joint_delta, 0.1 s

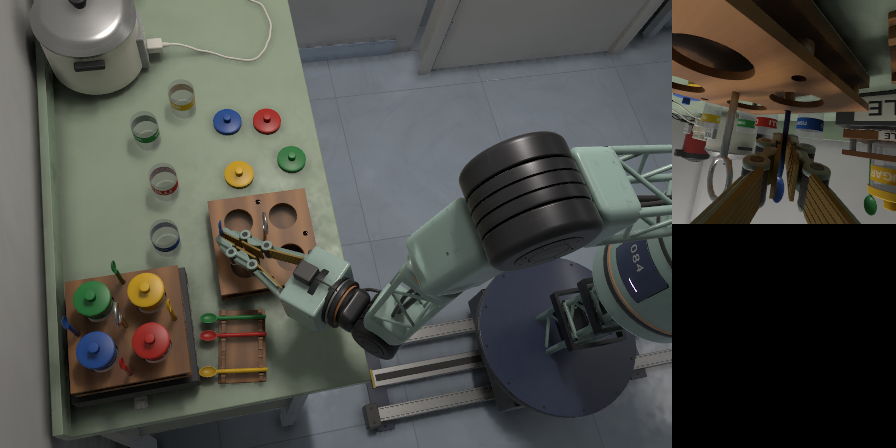R joints -4 66 111 50 -71 -3, 940 -177 98, 68 -68 -29, 71 71 0, 6. Torso joints 257. Camera 966 273 1267, -18 -36 -92, -97 20 12

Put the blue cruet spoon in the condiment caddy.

R500505497498498502498
